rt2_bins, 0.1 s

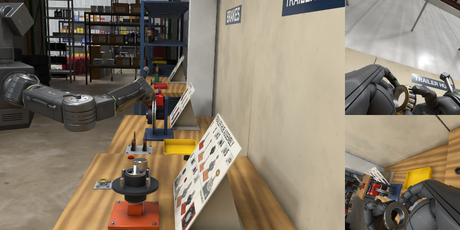R 524 -206 1140, 0 100 1, 87 1 -50, 40, tips 12 11 105, 20 64 105, 5 63 105, -8 34 49, -18 33 45. L 523 -206 1142, 1 -100 0, -50 -1 -87, 26, tips 13 -13 91, 13 -66 91, 5 -38 53, -9 -35 47, -18 -35 43. Base. Camera -178 -1560 1368, 52 83 -21, 85 -53 2

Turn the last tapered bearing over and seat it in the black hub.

0 128 128 128 128 128 128 176 128 128 128 128 128 128 128 128 128 128 128 128 128 128 128 128 128 128 128 128 128 219 128 131 129 128 125 129 128 128 128 128 128 128 128 128 128 128 128 128
